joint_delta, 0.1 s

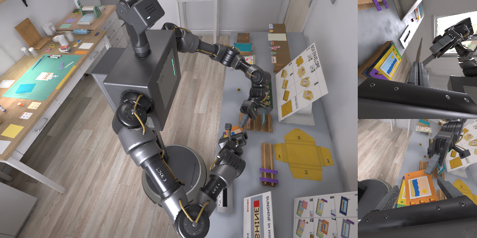R joints 57 43 -74 119 -42 -4 -148, 433 -54 180, 5 81 -58, 87 25 43, 98. L joints 53 27 -65 81 -60 35 -83, 467 16 164, -34 -90 -27, -41 -12 91, 2. Torso joints 808. Base. Camera 397 -610 1018, -24 57 -79, 96 24 -12

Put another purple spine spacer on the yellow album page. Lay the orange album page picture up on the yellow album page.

R498494498495501496497500 L500501500500500500500498
